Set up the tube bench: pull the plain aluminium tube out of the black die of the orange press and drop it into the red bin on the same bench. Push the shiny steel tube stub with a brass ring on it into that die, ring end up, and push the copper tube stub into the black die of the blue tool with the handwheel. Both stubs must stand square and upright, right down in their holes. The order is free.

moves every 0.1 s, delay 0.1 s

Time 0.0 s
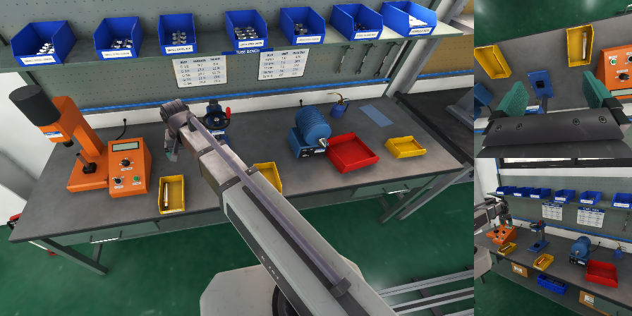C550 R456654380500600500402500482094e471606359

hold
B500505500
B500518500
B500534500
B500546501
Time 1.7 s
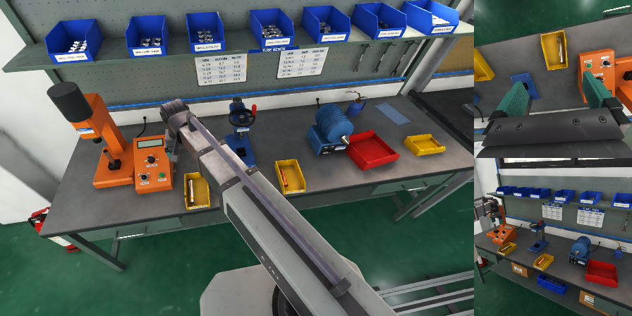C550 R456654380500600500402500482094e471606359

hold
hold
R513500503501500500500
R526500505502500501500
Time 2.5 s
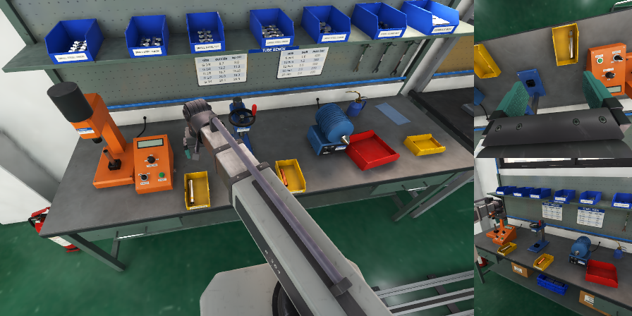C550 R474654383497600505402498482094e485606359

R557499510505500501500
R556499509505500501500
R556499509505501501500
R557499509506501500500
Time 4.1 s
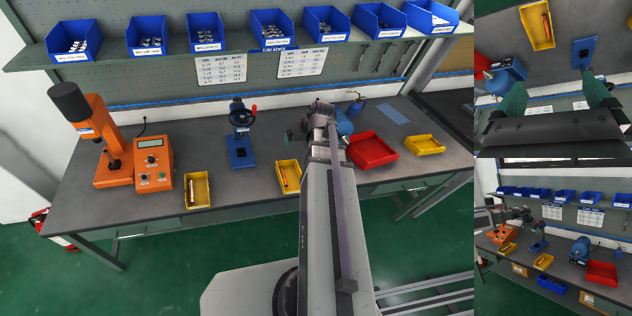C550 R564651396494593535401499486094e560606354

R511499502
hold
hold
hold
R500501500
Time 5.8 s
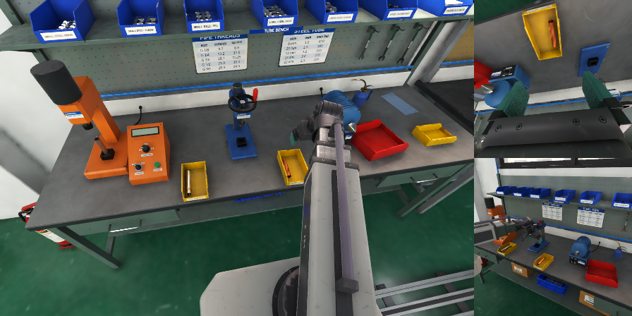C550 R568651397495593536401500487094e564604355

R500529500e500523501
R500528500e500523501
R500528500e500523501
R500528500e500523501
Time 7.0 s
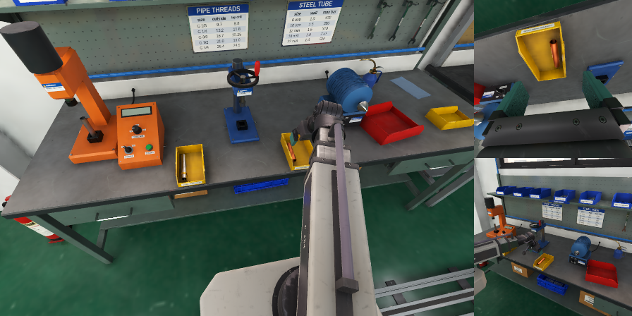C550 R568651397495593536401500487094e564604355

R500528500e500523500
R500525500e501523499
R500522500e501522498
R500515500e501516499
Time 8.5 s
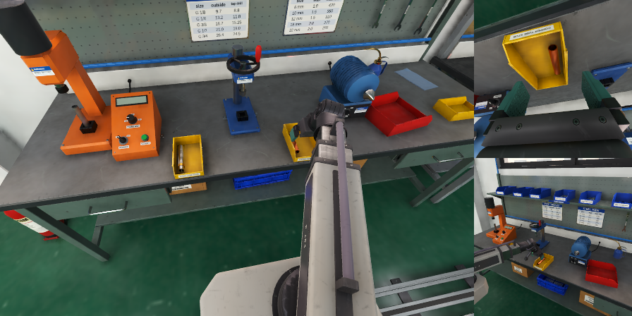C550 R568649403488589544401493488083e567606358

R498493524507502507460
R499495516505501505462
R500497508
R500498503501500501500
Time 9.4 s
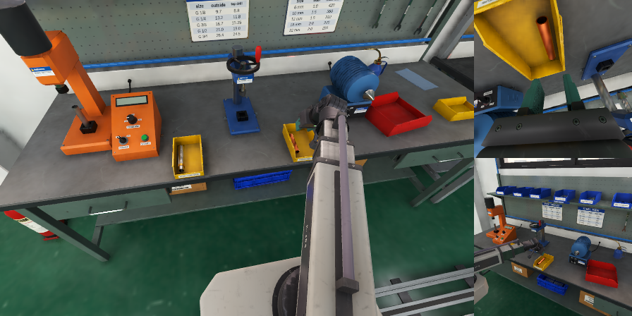C550 R567647411482585550402486489036e569606362

R500517500e500517500
R500524500e500522501
R500529500e500523502
R500529500e499523502
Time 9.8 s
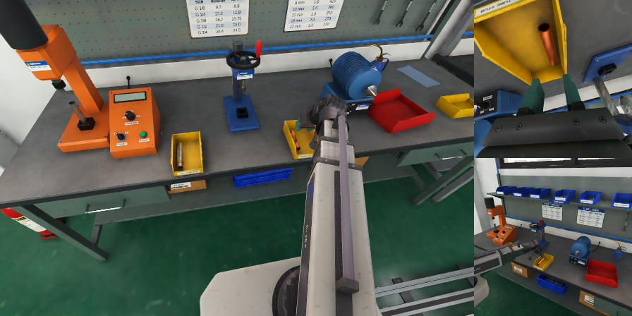C550 R567647411483585550402486489036e569607363

R500528500e500523501
R500524499e500523499
R500516500e501518497
R500507500
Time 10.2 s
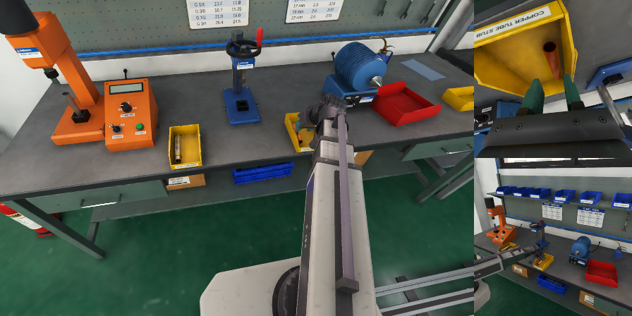C550 R567647411483585549402487489036e569606363

hold
hold
hold
hold
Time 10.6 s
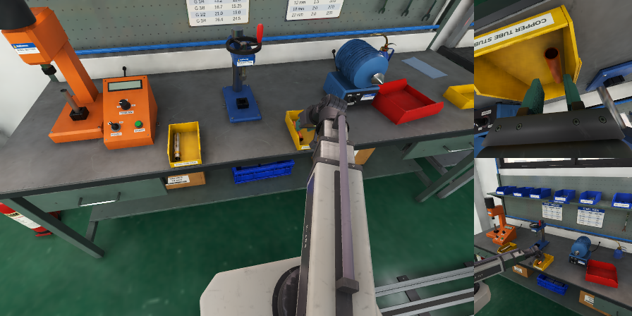C550 R567647411482585550402486489036e569606362

R500502500
R500507500e500507500
R500511500e500511500
R500510500e500511500
R500505500
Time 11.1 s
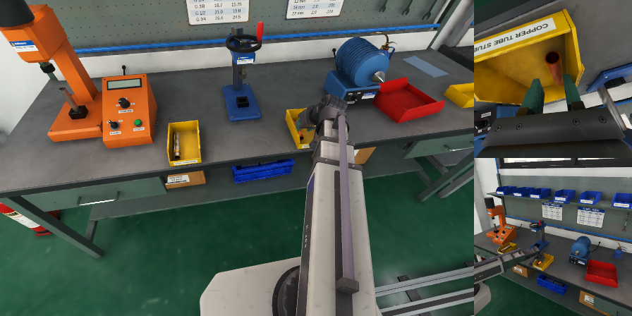C550 R567647411482585550402486489036e569606362

hold
R500500500
hold
hold
R499503500497500500500
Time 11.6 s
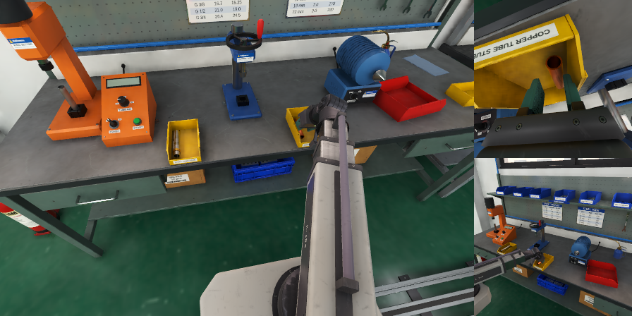C550 R567647411482585550402486489036e569606362

R499506500494499499500
R499507501492499497500
R500508501492499495500
R501507501493499493500
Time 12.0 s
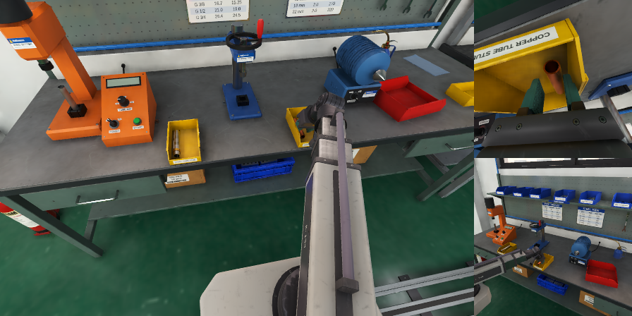C550 R567649411484589543401488489036e568606365

R503506501494499491500
R503504501495500492500
R503503501496500494500
R502501500498500496500
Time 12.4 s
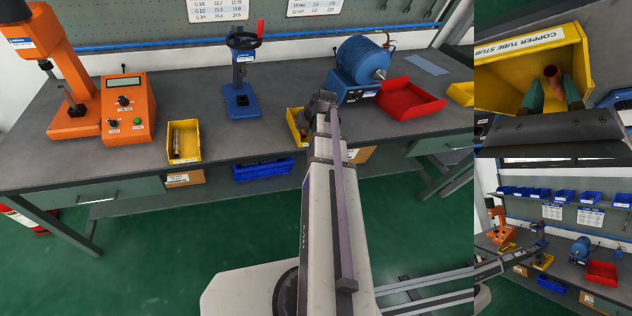C550 R568651411494593535401498488036e566606369

hold
hold
R500500500500500500464
hold
hold
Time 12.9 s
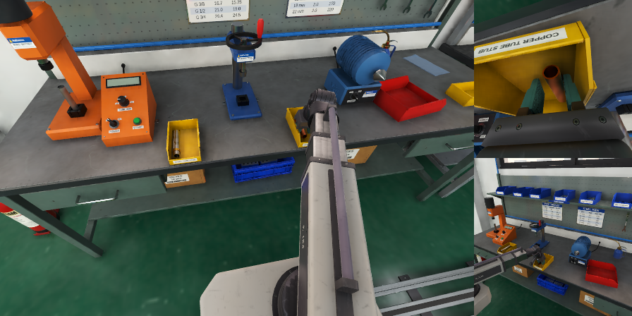C550 R568651411496594534401500488036e565606370

hold
hold
hold
hold
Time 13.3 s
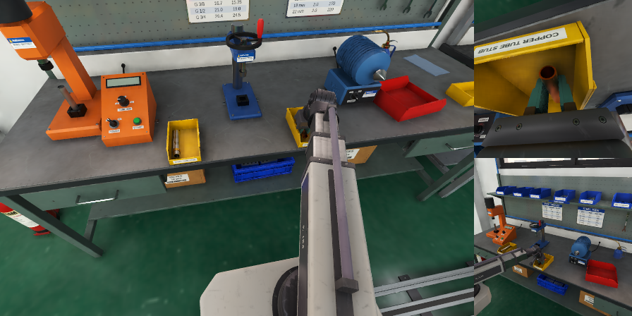C550 R568651411496594534401500488021e565606370

hold
R500497500
R500491500e500491501
R500483500e500483500
R500477500e500479500
R500477500e500477500
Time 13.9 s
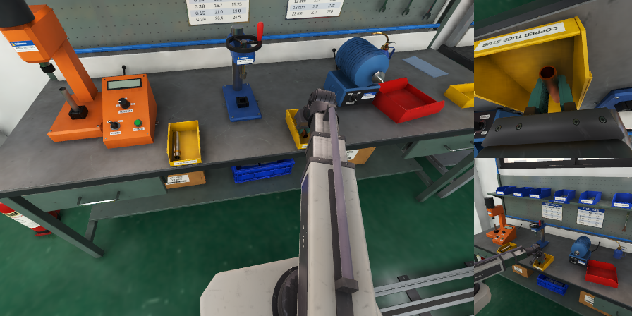C550 R568651411496594534401500488021e565606370

R500483500e500483500
R500492500
hold
hold
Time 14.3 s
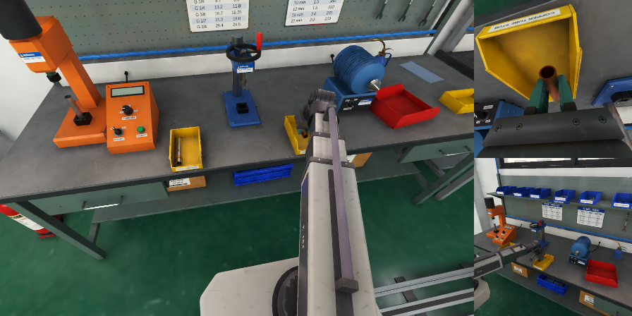C550 R568651411496594534401500488021e565606370

R502500501501497497500
R505499501502494493500
R507498502502489489500
R508497503503486485500
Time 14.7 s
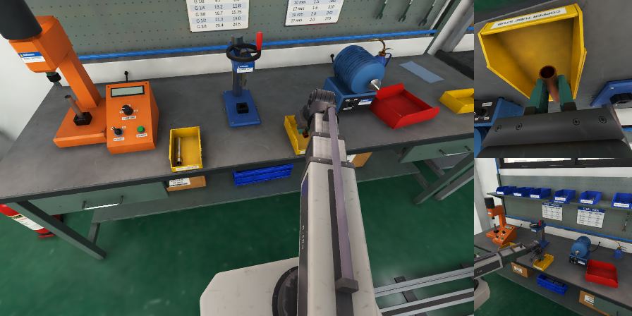C550 R569651412499594535401505484021e564606370

R508496504504482481500
R508494505504479478500
R506492506504478477500
R504490507503478477500
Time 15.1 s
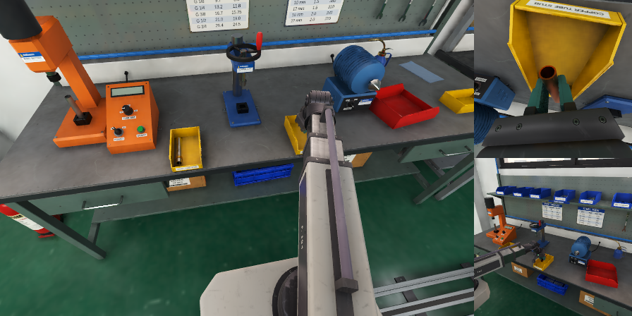C550 R572650413513590541413530461021e561606369

R501489507503478477500
R499488508503477476500
R497487509502477477500
R496486509502478477500
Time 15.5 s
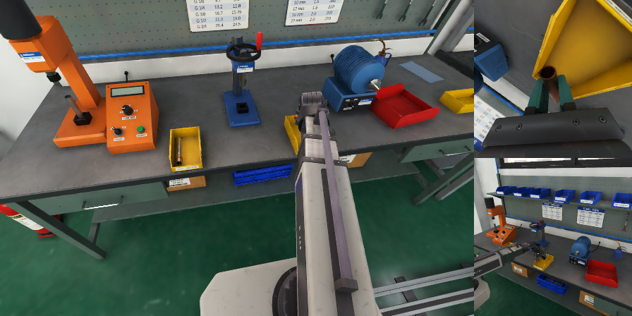C550 R573645417528580553450559437021e555606366

R493485509502478476500
R491485509502478476500
R489484510501478476500
R487484510501478476500
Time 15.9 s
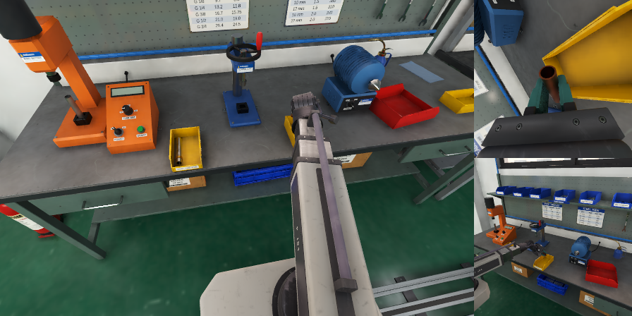C550 R571640420534569563488570430021e551606365

R485484510501479476500
R483483510501479476500
R481483510502480476500
R480483510502479475500
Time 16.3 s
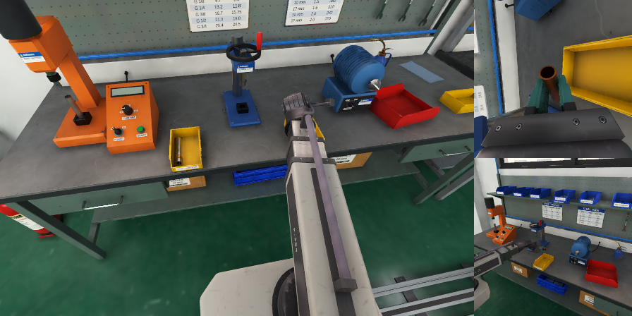C550 R564632425535555576540565435021e545606363

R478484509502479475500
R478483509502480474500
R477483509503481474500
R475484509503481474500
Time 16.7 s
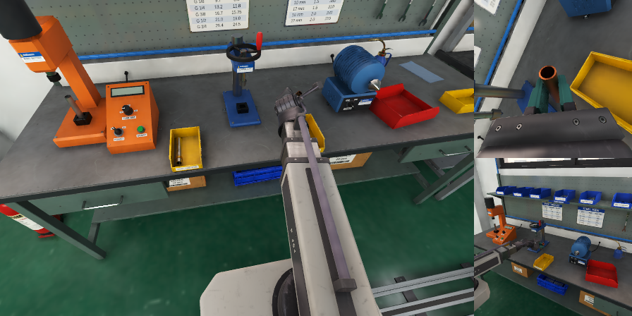C550 R556626428529542586573547451021e541606362

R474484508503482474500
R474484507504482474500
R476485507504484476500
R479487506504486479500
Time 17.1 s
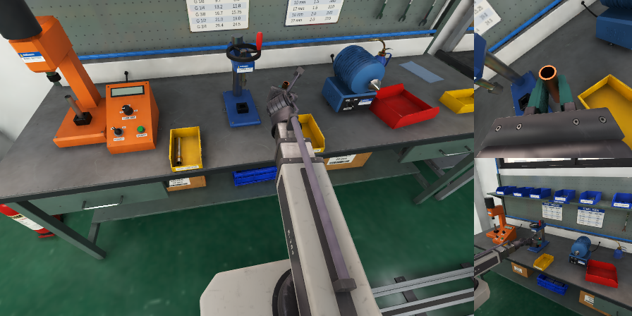C550 R544619432518528595597512479021e536606361

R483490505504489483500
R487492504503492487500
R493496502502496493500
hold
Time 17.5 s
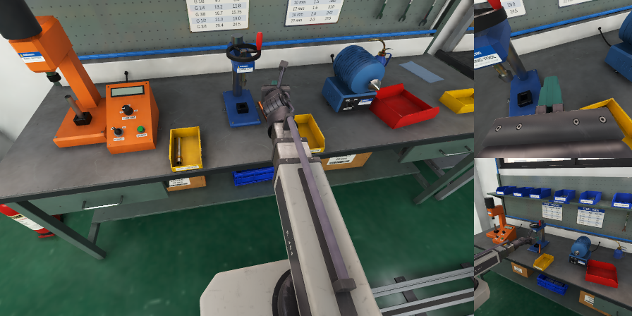C550 R537616434510520597599491492000e534606362

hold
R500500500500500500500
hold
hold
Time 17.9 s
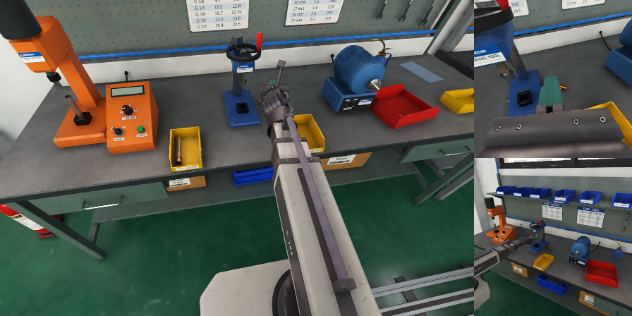C550 R537615434509520598599489493000e534606362

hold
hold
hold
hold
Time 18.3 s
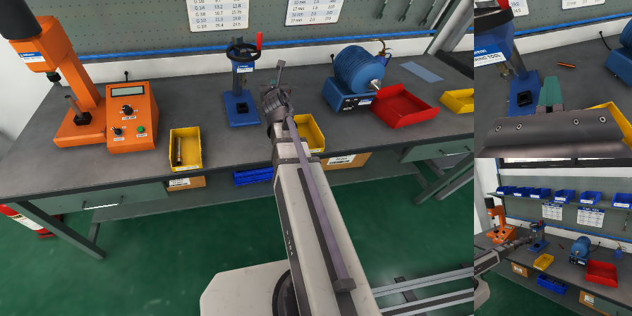C550 R537615434509520598599489493000e534606362

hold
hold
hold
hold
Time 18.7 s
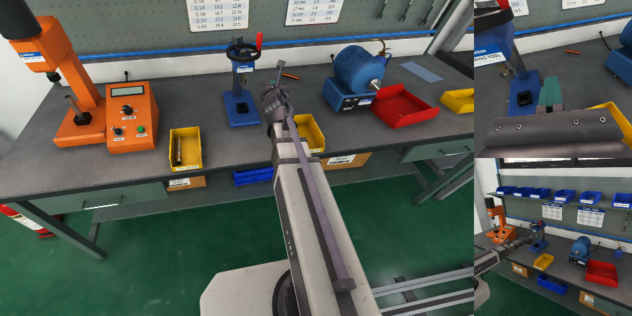C550 R537615434509520598599489493000e534606362

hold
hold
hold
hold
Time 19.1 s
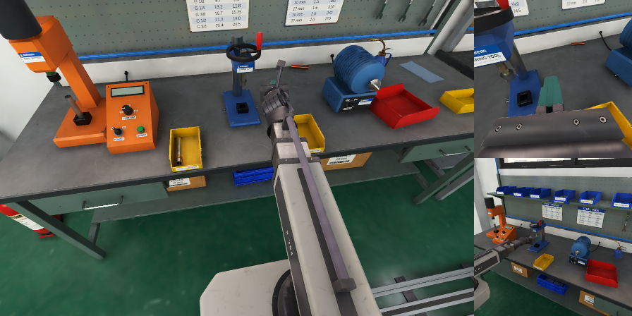C550 R537615434509520598599489493000e534606362

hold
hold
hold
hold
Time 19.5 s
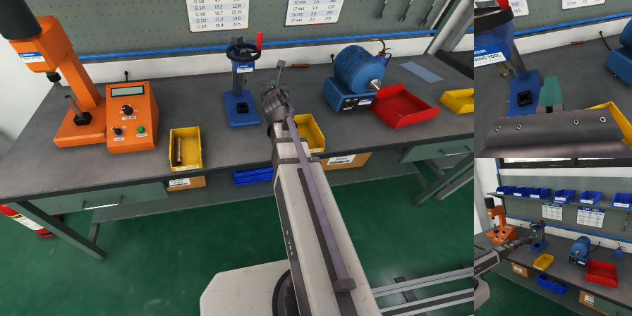C550 R537615434509520598599489493000e534606362

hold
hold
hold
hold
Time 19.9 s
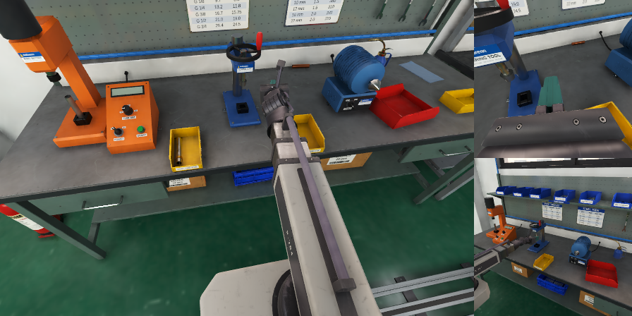C550 R537615434509520598599489493000e534606362

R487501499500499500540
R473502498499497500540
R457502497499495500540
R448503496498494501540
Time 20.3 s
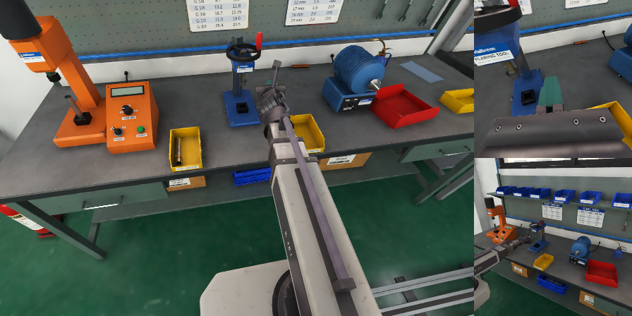C550 R531616434508520598599489495000e530606361

R442503495498494501540
R441503494498494501540
R441502494499493501540
R442502493499493501540
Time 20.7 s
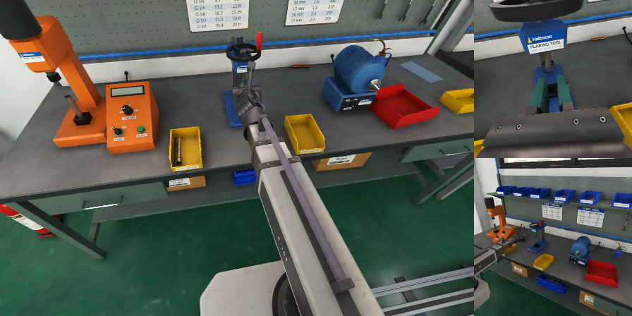C550 R509617432500523597599490503022e515606360

R442502493499494500540
R442502493499494500540
R443501493499494501540
R442501492500494501536
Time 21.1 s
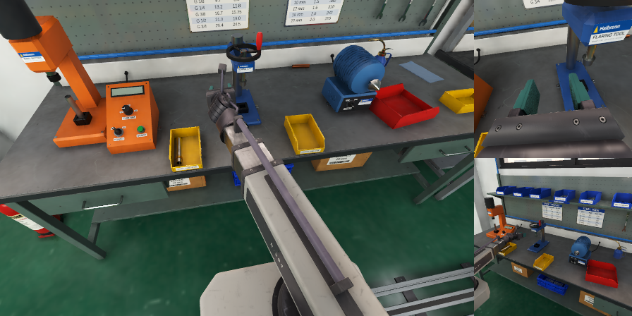C550 R485617429491524597599490511058e499606359

R442500492500495501500
R442500491500495501500
R444500491500495501500
R443500490500494501500
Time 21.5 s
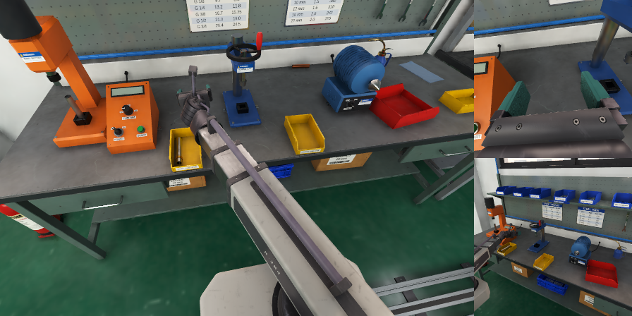C550 R458617425483524596598492519094e477606357

R442500490500495501500
R443499490500495502500
R444499489500495502500
R443499489500495501500
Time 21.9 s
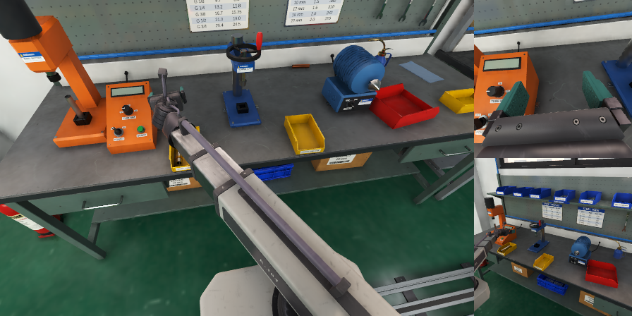C550 R434617420476524594596494526094e460606355

R443498488501496501500
R444498488501496501500
R443498487501495502500
R444498487500496502500
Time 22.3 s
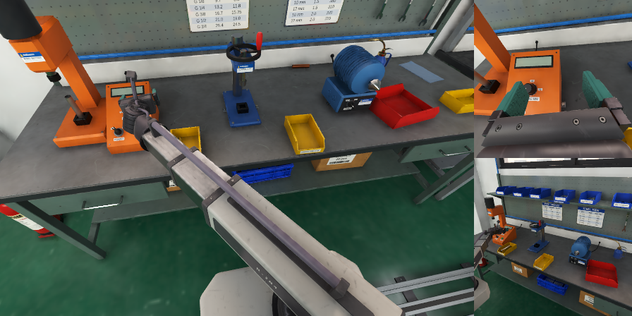C550 R411617415471522593595495531094e441606353

R444498486501496502500
R445498486501496501500
R445498486501496502500
R445497486501496502500
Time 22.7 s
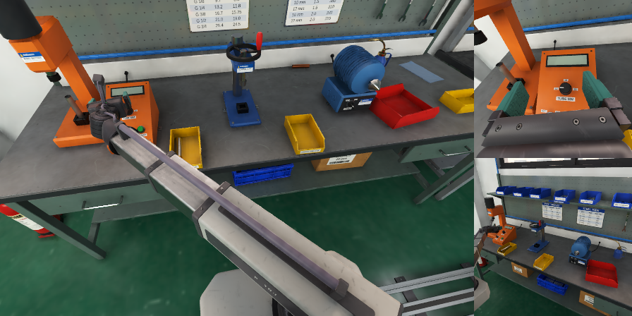C550 R390616410466521592593497535094e426606350

R443497485501496502500
R446497486501497502500
R452498487501497502500
R461498489
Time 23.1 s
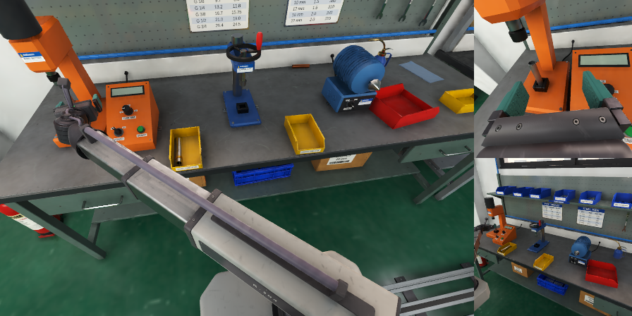C550 R367615404461519590592499540094e407606347

R472498492501498501500
R481499494
R490499497
hold
